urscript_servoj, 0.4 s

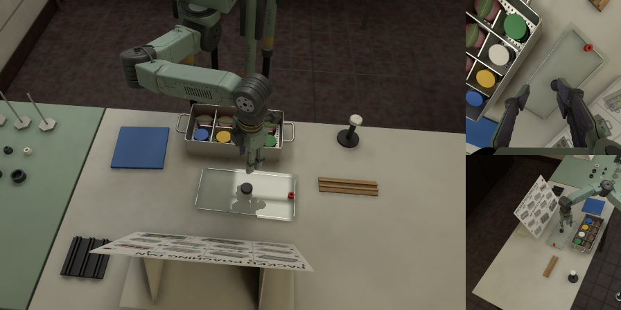R joints 6 108 -76 87 -72 105 -59, 633 336 119, 0 -1 -100, 59 81 -1, 50. Torso joints 610. Base. Camera 1162 516 933, -53 -22 -82, -39 92 0
servoj([0.1129, 1.8815, -1.3269, 1.5145, -1.2619, 1.8264, -1.0285])
rq_move(149)
set_torso([0.610])
set_base([0.000, 0.000, 0.0000])

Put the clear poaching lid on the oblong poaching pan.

servoj([0.0633, 1.8150, -1.3758, 1.4155, -1.3570, 1.7928, -1.3715])
